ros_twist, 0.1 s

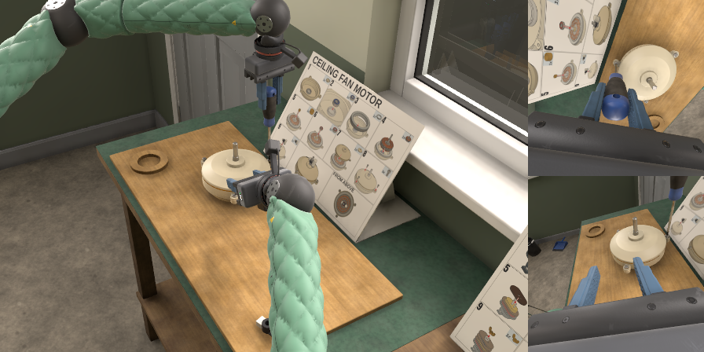R 735 -26 163, 2 91 -41, 100 -3 0, 52. L 894 140 226, 0 1 -100, -99 -14 0, 32. Base. Camera 259 -941 936, 40 70 -60, 87 -50 0

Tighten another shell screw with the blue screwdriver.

right_twist: {linear: {x: 0.000, y: 0.000, z: 0.000}, angular: {x: 0.00, y: 0.00, z: 0.00}}
right_gripper: {position: 0.052}
left_twist: {linear: {x: 0.007, y: -0.002, z: -0.001}, angular: {x: -0.03, y: 0.02, z: -2.05}}
left_gripper: {position: 0.023}
cmd_vel: {linear: {x: 0.000, y: 0.000}, angular: {z: 0.00}}
